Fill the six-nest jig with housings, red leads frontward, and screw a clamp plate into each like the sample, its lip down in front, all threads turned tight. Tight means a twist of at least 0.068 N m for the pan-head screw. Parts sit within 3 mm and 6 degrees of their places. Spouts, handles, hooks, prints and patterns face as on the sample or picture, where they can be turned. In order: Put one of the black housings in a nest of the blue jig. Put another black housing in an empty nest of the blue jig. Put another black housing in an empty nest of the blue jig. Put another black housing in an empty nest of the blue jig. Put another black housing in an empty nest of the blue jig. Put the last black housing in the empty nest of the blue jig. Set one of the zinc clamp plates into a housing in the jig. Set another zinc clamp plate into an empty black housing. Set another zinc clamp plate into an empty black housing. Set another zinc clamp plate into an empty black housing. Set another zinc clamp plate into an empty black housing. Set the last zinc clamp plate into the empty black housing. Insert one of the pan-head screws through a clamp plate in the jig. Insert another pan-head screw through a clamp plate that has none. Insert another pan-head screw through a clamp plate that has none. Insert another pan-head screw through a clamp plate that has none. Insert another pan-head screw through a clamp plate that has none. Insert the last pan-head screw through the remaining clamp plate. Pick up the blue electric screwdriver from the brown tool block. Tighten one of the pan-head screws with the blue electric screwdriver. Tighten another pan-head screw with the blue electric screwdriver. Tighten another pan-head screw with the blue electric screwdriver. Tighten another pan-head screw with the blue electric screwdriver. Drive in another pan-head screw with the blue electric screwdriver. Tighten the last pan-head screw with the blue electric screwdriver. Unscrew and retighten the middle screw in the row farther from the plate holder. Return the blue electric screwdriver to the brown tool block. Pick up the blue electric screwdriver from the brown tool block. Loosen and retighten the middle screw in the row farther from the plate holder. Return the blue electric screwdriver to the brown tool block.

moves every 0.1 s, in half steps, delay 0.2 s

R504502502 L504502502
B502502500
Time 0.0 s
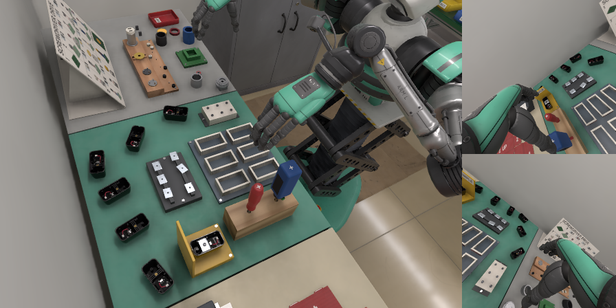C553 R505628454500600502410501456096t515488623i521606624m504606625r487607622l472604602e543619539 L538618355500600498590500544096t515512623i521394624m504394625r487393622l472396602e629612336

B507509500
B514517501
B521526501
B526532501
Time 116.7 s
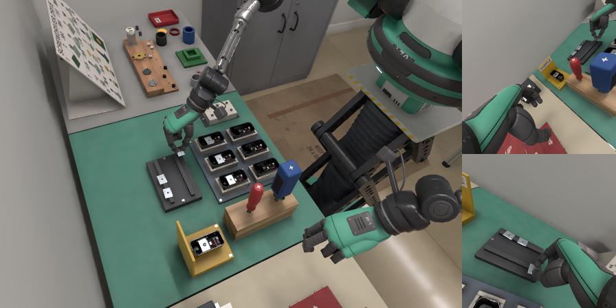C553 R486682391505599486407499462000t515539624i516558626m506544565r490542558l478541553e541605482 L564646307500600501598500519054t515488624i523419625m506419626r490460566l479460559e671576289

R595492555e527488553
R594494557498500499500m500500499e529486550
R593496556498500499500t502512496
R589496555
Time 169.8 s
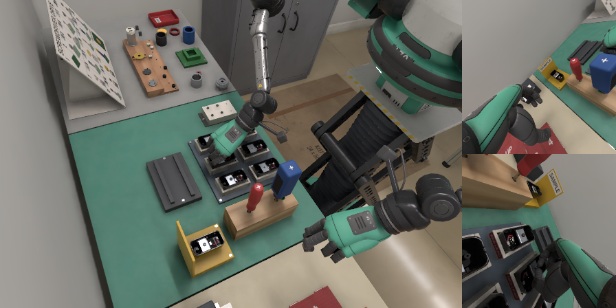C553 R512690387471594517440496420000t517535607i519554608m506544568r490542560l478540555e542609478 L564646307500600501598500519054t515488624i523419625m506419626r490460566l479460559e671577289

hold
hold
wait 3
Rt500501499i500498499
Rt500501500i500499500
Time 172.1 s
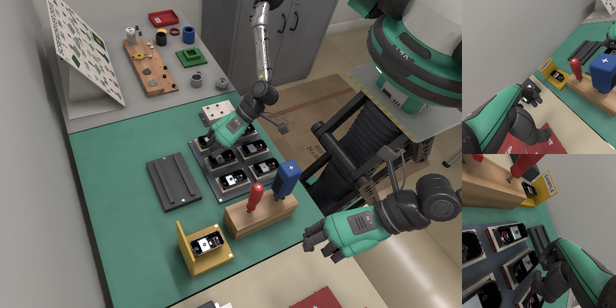C553 R511684393471594517440496420006t517531607i518562607m507543574r490540566l479539560e542605485 L564645307500600501598500519054t515488624i523419625m506419626r490460566l479460559e671577289

R500508614505500503500
R498506615505500503500
R500508614505500503500 L504502502
R498506610
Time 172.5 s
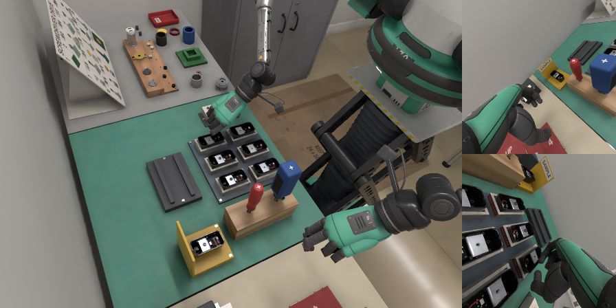C553 R510684415469593520440497420006t517531607i518562607m507543574r490540566l479539560e549599501 L564645308500600501598500519054t515488624i523419625m506419626r490460566l479460559e671576289

R498506599504502502500
R498508581504502502500
R501514556
R501520530502500501500
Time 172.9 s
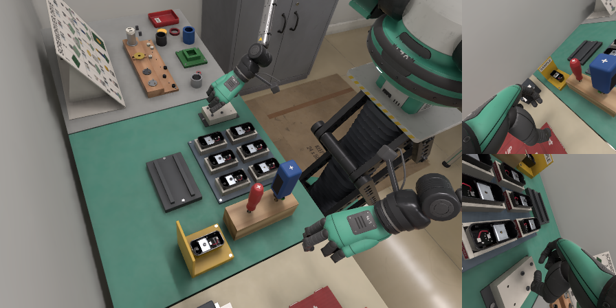C553 R509685438468592523439498421006t517531607i518562607m507543574r490540566l479539560e559591515 L564645308500600501598500519054t515488624i523419625m506419626r490460566l479460559e671576289

R504520511
R503514504
hold
hold
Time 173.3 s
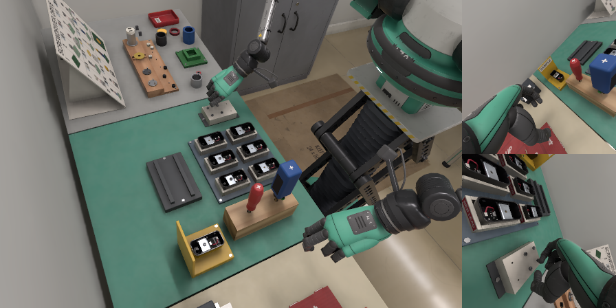C553 R509688445467591524439499421006t517531607i518562607m507543574r490540566l479539560e562590518 L564645308500600501598500519054t515488624i523419625m506419626r490460566l479460559e671576289

hold
hold
hold
R502502501
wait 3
R504512502
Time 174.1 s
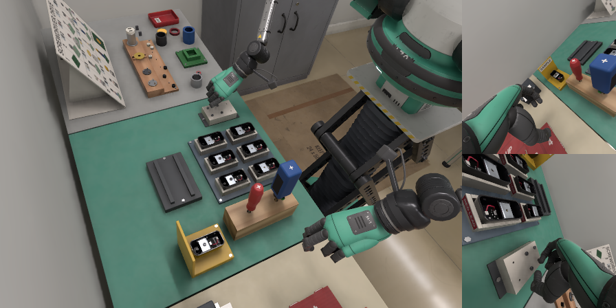C553 R509689445467591524439499421006t517531607i518562607m507543574r490540566l479539560e562590517 L564645308500600501598500519054t515488624i523419625m506419626r490460566l479460559e671576289

R503520499
R503522499
R502518501
R503512504
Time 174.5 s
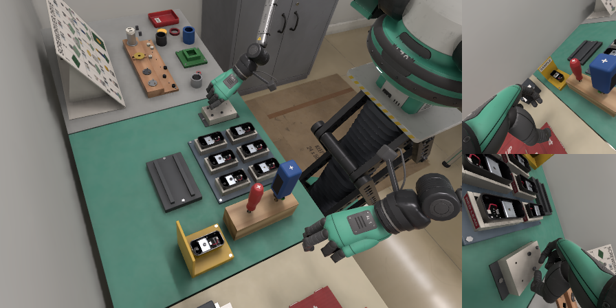C553 R509691445467591524439499421006t517531607i518562607m507543574r490540566l479539560e561591517 L564645308500600501598500519054t515488624i523419625m506419626r490460566l479460559e671576289

hold
R504502502
hold
Rt500503500i500498501
Rt500505500i500495501
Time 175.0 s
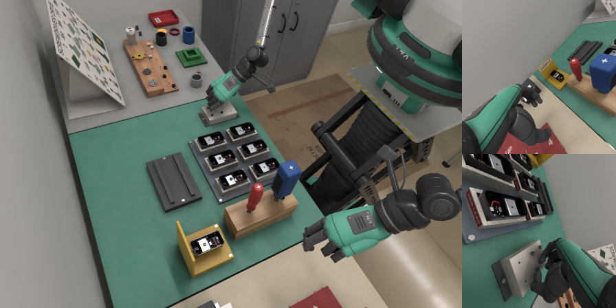C553 R509693445467591524439499421006t517531607i518562607m507543574r490540566l479539560e560592516 L564645308500600501598500519054t515488624i523419625m506419626r490460566l479460559e671576289

Ri500495500
Ri500494500
Ri501494500
Rt501497500i501495500
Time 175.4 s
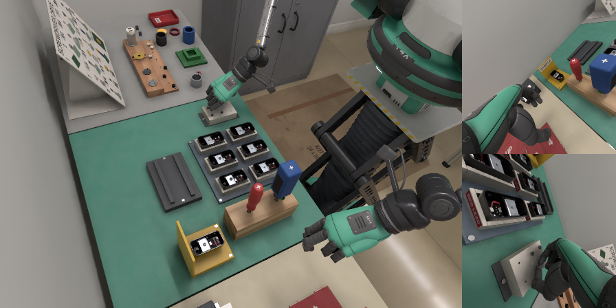C553 R509693445467591524439499421000t517536607i518558608m507543574r490540566l479539560e560592516 L564645308500600501598500519054t515488624i523419625m506419626r490460566l479460559e671576289

Rt500498499i500499499
Rt501502497i501498497m500500499r500500498l500500498
Ri500497497m500500497r500500497l501500497
Rt500504498
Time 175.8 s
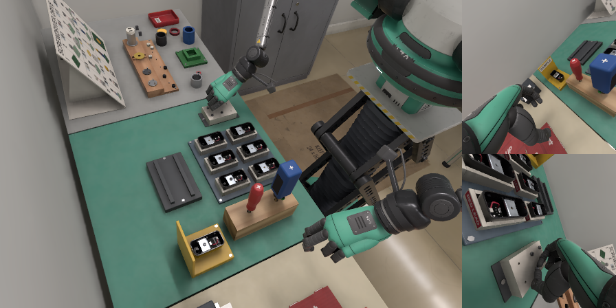C553 R509693445467591524439499421000t518534606i519554608m507543574r490540566l479539560e560592516 L564645308500600501598500519054t515488624i523419625m506419626r490460566l479460559e671576289

Ri500495498m500500497r500500497l501501497
Rt500504499i501495498m500500497r500500497
Rm500500497l501500498
Rm500500497r500500497l500500498
